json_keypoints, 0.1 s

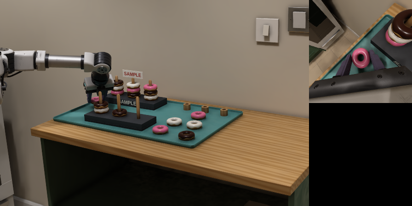R 785 270 38, 18 60 -78, 96 -30 0, 50. Camera -260 -1463 624, 59 76 -29, 78 -62 -5
{"arm": {"points": [763.5, 198.6, 132.1, 751.9, 280.4, 38.4, 818.6, 259.8, 38.2]}}

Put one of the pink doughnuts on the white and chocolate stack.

{"arm": {"points": [750.0, 185.9, 155.1, 746.1, 268.2, 61.4, 809.8, 242.3, 61.2]}}
